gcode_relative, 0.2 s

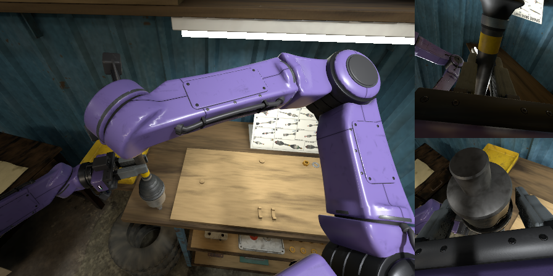R 490 14 452, 81 15 -57, 19 -98 1, 94. L 492 9 290, -16 -99 1, 99 -16 0, 25. Base. Head -23 45. Camera 126 -32 714, 65 -28 -71, -40 -92 0

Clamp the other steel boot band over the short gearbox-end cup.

T1 G91 G1 X-1.6 Y-0.1 Z0.7 A0.0 B0.0 C0.0 S94.0
T2 G91 G1 X0.0 Y0.0 Z0.0 A0.0 B0.0 C0.0 S14.5
